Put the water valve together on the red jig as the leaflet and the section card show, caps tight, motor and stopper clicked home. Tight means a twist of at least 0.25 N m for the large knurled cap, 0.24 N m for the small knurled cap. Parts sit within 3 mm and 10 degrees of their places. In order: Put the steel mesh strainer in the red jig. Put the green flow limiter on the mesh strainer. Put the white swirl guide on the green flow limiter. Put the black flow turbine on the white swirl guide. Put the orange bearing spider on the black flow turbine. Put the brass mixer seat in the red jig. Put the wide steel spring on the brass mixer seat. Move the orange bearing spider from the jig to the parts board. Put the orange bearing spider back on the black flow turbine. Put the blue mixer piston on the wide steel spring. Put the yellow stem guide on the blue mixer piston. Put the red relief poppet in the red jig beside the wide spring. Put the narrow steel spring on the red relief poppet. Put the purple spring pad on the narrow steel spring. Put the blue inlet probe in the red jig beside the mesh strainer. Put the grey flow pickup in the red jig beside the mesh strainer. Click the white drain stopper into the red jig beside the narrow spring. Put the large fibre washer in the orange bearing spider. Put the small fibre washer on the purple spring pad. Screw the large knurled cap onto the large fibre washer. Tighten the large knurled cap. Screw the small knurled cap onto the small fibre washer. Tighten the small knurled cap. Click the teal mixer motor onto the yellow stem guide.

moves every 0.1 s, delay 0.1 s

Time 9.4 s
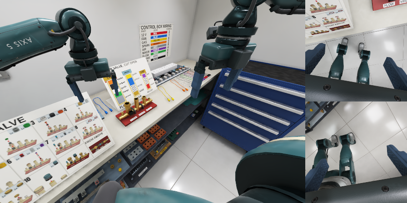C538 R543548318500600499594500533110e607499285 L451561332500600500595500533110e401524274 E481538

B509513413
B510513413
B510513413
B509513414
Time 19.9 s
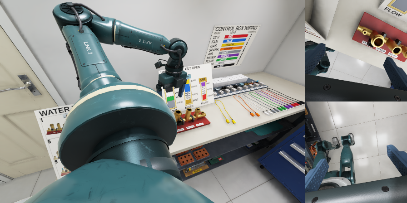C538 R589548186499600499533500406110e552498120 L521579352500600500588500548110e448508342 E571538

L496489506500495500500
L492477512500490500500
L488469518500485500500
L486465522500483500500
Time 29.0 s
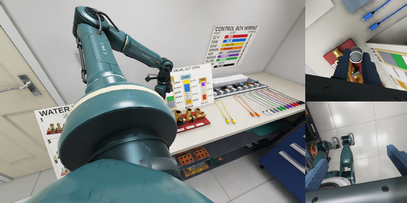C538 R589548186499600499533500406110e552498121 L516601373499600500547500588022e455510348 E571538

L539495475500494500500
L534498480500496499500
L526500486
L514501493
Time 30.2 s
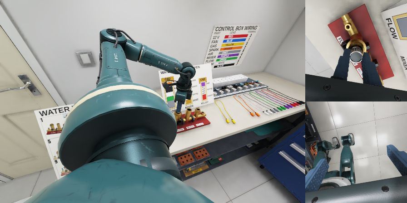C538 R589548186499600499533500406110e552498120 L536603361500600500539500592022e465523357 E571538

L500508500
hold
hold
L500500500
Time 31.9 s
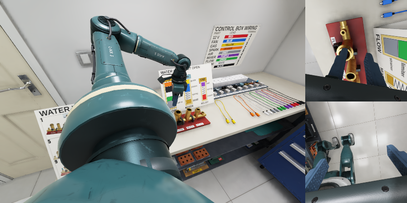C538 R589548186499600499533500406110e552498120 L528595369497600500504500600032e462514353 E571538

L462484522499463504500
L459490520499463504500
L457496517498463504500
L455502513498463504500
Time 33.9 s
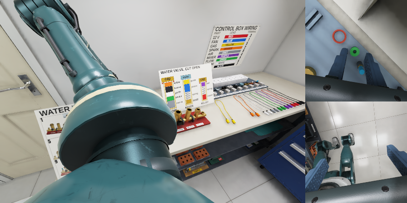C538 R589548186499600499533500406110e552498120 L453616368519597483433500426032e439503332 E571538

hold
hold
L500512500
L500524500
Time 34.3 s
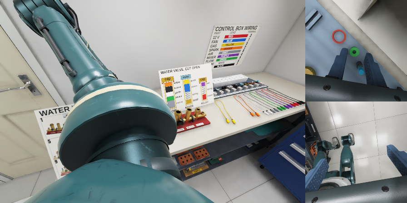C538 R589548186499600499533500406110e552498120 L453616367519597483433500426032e439502331 E571538

L501529500
L500526500
L500519500
L500513500
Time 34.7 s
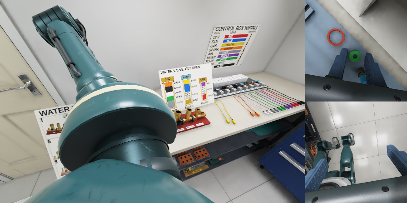C538 R589548186499600499533500406110e552498120 L453627367519596482433500426032e439509337 E571538

L500508500
L500505500
hold
hold
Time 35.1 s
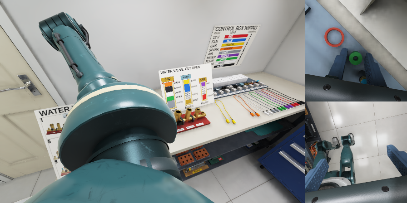C538 R589548186499600499533500406110e552498120 L453630367519597482433500426032e439512339 E571538

L500499500500500500482
hold
L500500500
hold
hold
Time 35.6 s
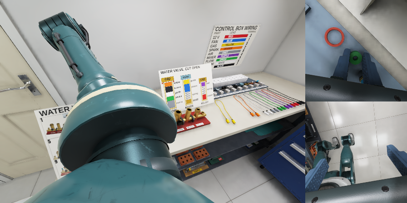C538 R589548186499600499533500406110e552498120 L453630367519597483433500426023e439512339 E571538

hold
L500496500
L503491500
L516486502
L531485505
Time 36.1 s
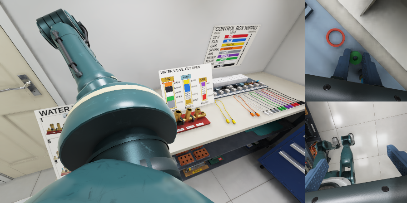C538 R589548186499600499533500406110e552498120 L455628367519597483433500426022e440511338 E571538

L542484507
L547484508e517490506
L549483507500500500500e517492506
L549483506e518492507
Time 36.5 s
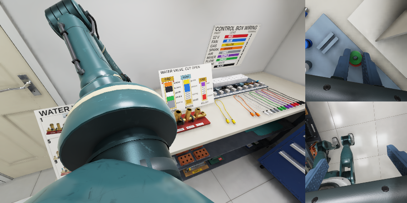C538 R589548186499600499533500406110e552498120 L473621370519597483433500426022e446506340 E571538

L549483505500500500500e518493507
L549483504
L549482503500501500500
L548481501
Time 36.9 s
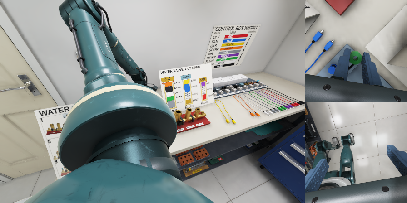C538 R589548186499600499533500406110e552498120 L494614373519597483433500426022e454503343 E571538

L549480497
L548480493
L545480486
L542481480499500500500
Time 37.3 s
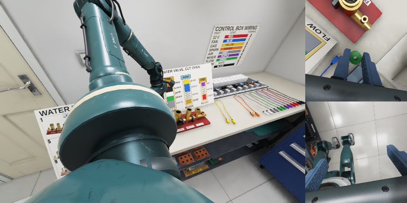C538 R589548186499600499533500406110e552498120 L515605371519597483432500426022e463499345 E571538

L541485477
L538491478
L532499485
L524503491
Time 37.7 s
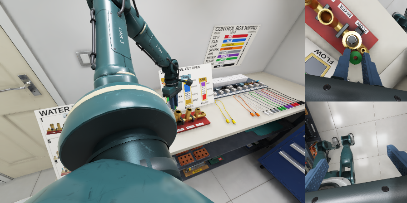C538 R589548186499600499533500406110e552498121 L531600362519597482432500426022e472495344 E571538

L514504497
hold
L500500500
hold
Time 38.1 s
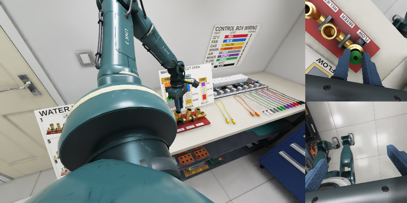C538 R589548186499600499533500406110e552498120 L537601360519596482432500426022e477496346 E571538

hold
L500504500
L500508500
L500509500
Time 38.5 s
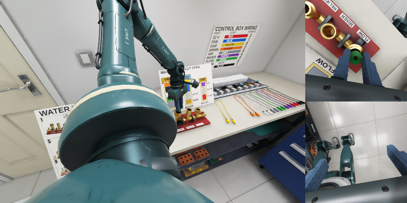C538 R589548186499600499533500406110e552498120 L537602360519596482432500426022e477496346 E571538

L500507500
L500505500
L500505500
hold
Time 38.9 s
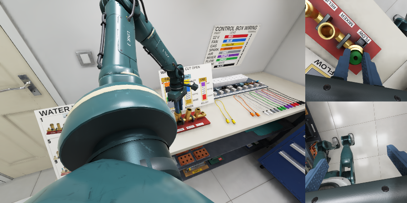C538 R589548186499600499533500406110e552498120 L537605360519596482432500426022e478498347 E571538

hold
hold
L500500500500500500510
hold
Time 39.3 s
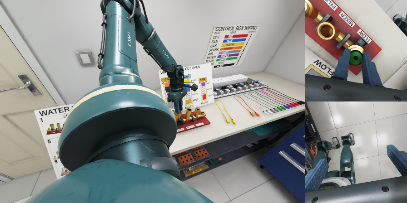C538 R589548186499600499533500406110e552498120 L537606360519596482432500426023e479498348 E571538

hold
hold
L500499500
L500494500e496498498
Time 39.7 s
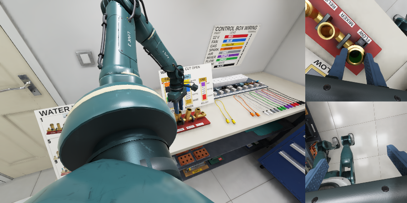C538 R589548186499600499533500406110e552498120 L537606360519596482432500426032e479498348 E571538

L497490502e493496496
L485492512501500501500e487497496
L471497523502499502500
L459502528502497503500
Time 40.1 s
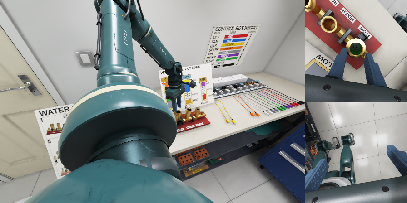C538 R589548186499600500533500406110e552498121 L532603364518597483433500426032e476497346 E571538

L452504528503497503500
L448505524503497503500
L446506520503497503500
L445507516503497504500
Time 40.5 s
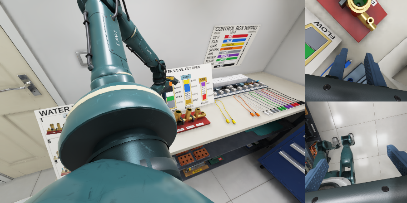C538 R589548186499600500533500406110e552498120 L511604375515598487436500423032e467497344 E571538

L445508514503497504500
L445508511503497504500
L444509509503497504500
L444510506503497503500
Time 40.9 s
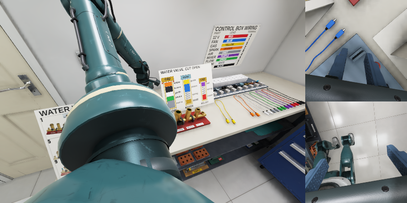C538 R589548186499600500533500406110e552498120 L488608380510599492439500421032e459497341 E571538

L444511503503497503500
L443511501503497504500
L443510499502497504500e482505492
L444511497502497504500e481506492
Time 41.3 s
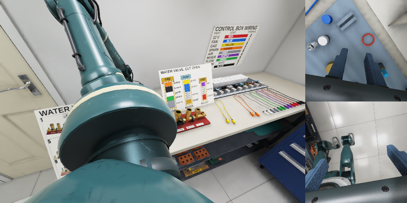C538 R589548186499600500533500406110e552498120 L463612381506600496443500418032e452498337 E571538

L444511495503497504500e482507492
L444512493502497504500e481508491
L445512492502498503500
L446512489
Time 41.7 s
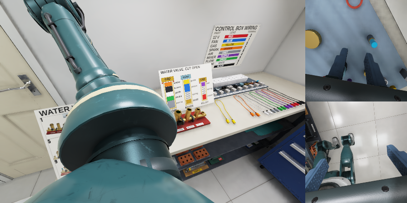C538 R589548186499600500533500406110e552498120 L439617378501600499446500416032e443501334 E571538

L447512487
L449512486
L453511486
L461509487
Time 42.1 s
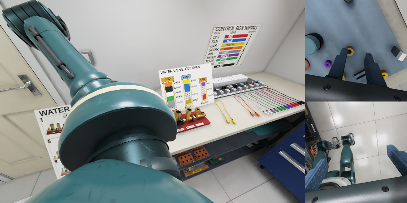C538 R589547186499600500533500406110e552498120 L417622373500600500446500416032e433507328 E571538

L471507490
L485503494500499500500
L495501498
hold
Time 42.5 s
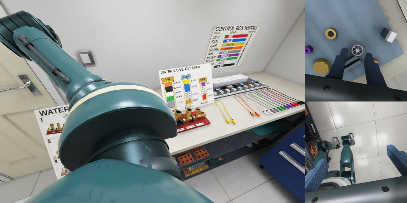C538 R589547186499600500533500406110e552498120 L407624369500600500447500415032e427512324 E571538

hold
L500506499
L500512498
L500514499
